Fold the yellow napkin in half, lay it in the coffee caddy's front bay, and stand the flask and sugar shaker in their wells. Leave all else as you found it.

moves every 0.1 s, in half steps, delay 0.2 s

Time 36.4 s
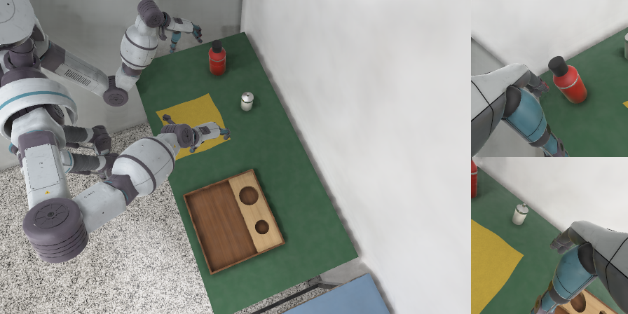C570 R481791370499600501587500549119t521486652i530630654m506630655e403686270 L452798496500600500413500451119t521514652i530370654m506370654e365829452

hold
R500494500e499502495 L500492500
R500478500501500498500e495504485 L500476500501500498500e500478500
R500458500e491502479 L502456501e497460501
R500444500501500498500e492496477 L500442500501500498500e499446502
R500434500e490492478 L500432500501500498500e502438504
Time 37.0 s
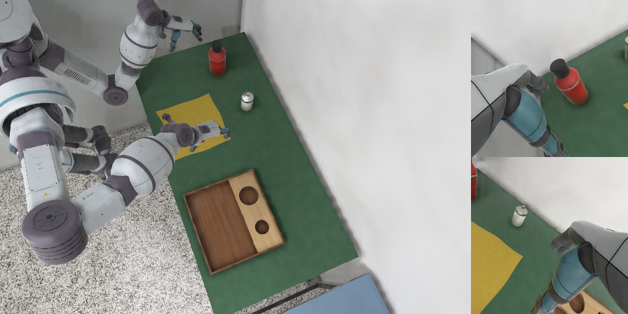C570 R482788371500600501587499549119t521486652i530630654m506630655e402686268 L452794496501600500413501451119t521514652i530370654m506370654e366828452

R500444500e493496480 L500442500e497442501
R500454500e498502480 L500454500e489448498
R500458500501500498500e498508480 L500458500500500500500e485448498
R501456498e496516479 L500456500e485446498
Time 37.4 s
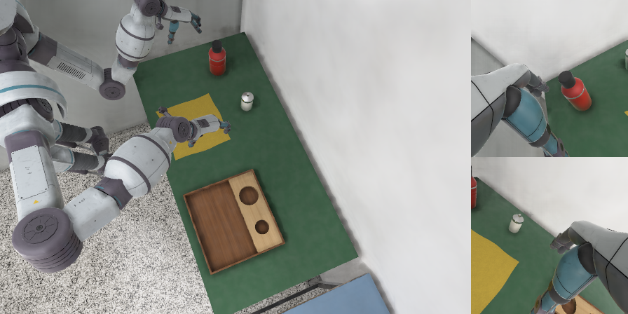C570 R481775371501600502587499549119t521486652i530630654m506630655e400684264 L452781496501600501413502451119t521514652i530370654m506370654e366815452

R499458497e499530478 L500458500e483446497
R498466499499500502500e501550482 L498468499e479450497
R500478500e504574486 L498480499499500502500e472456496
R500498500498500503500e505586491 L498502499498500503500e471470495
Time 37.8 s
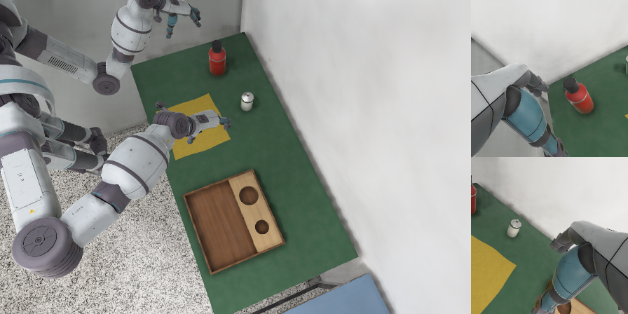C570 R481766370501600502587498549119t521486652i530630654m506630655e400688259 L452772497502600501413502451119t521514652i530370654m506370654e363804452

R501510498496500502500e505560499 L500516500
R500510500e505524503
Re502498501
hold
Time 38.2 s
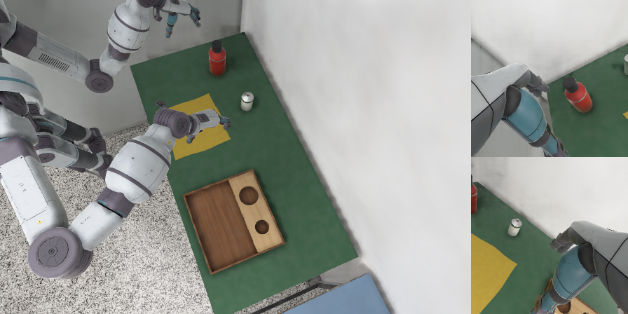C570 R481765370499600501587500549119t521486652i530630654m506630655e400702257 L452772496500600500413500451119t521514652i530370654m506370654e358798451

hold
hold
B499497499
B498494499
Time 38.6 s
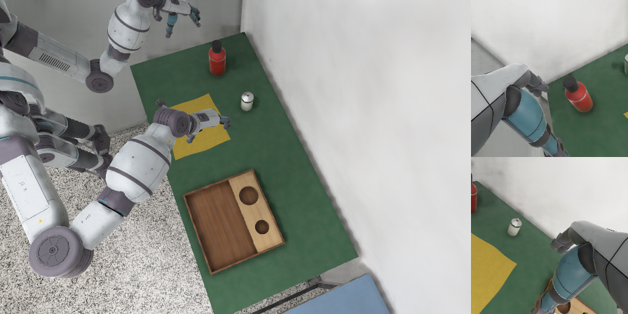C570 R481765371500600500587500549119t521486652i530630654m506630655e400702257 L452772497500600500413500451119t521514652i530370654m506370654e358798451

R501500498 B497490499
B496487498
B495484497
B495481497
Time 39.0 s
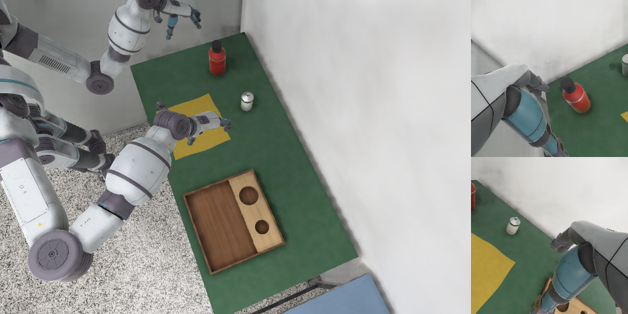C570 R482765368500600500587500549119t521486652i530630654m506630655e400702255 L452772494500600500413500451119t521514652i530370654m506370654e358798449

B494478496
B493475496
B492473495
B491471495
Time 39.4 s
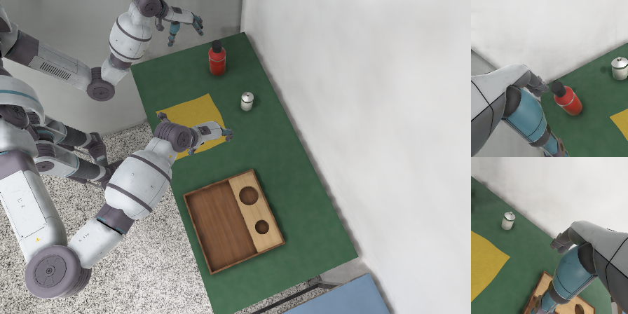C570 R483765357500600500588500548119t521486652i530630654m506630655e401702246 L456772483500600500412500452119t521514652i530370654m506370654e361798440

B491468495
B490466495
B490464494
B489463493
